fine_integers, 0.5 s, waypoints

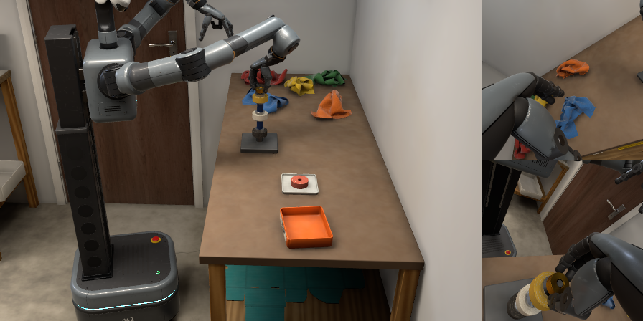R 584 -165 239, 1 0 -100, -56 83 0, 31, tips 17 23 124, 26 72 125, 6 70 125, -13 42 57. L 462 132 351, 0 0 -100, -100 0 0, 96, tips 17 13 122, 29 -106 123, 6 -107 125, -13 -40 67. Camera 187 -1934 934, 16 86 -48, 98 -18 0
58357,-16460,23935,-9185,29958,-7,3087,1750,2347,12383,2578,7173,12476,560,6995,12500,-1344,4162,5694,46185,13153,35083,22202,-22205,1,9600,1682,1294,12185,2906,-10598,12349,560,-10690,12459,-1308,-3997,6665

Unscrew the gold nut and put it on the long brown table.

58072,-16676,23942,6473,30653,93,4098,1656,1847,12379,2578,7573,12476,560,7517,12491,-1323,4028,6616,46134,13066,35135,22208,-22222,-1,9600,1684,1264,12196,2906,-10598,12349,560,-10690,12459,-1289,-4013,6720
